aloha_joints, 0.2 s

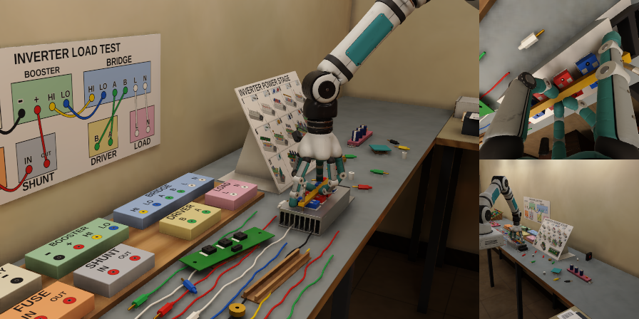R joints -44 54 85 4 45 -139, 477 424 61, -8 0 -100, -100 0 8, 12, tips 0 -15 133, 98 -32 141, 8 11 133, -8 11 133, -89 -29 145. Torso joints 745. Base. Camera 99 1610 523, 43 -85 -30, -89 -46 5
[-0.770, 0.938, 1.476, 0.072, 0.783, -2.423, 0.08, 0.000, -0.015, 0.133, 0.098, -0.032, 0.141, 0.008, 0.011, 0.133, -0.008, 0.011, 0.133, -0.089, -0.029, 0.145, 0.745, 0.000, 0.000, 0.000]

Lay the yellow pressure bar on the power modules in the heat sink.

[-0.771, 0.938, 1.476, 0.072, 0.783, -2.423, 0.00, 0.000, -0.008, 0.127, 0.100, -0.032, 0.140, 0.008, 0.006, 0.130, -0.008, 0.006, 0.129, -0.090, -0.029, 0.144, 0.745, 0.000, 0.000, 0.000]
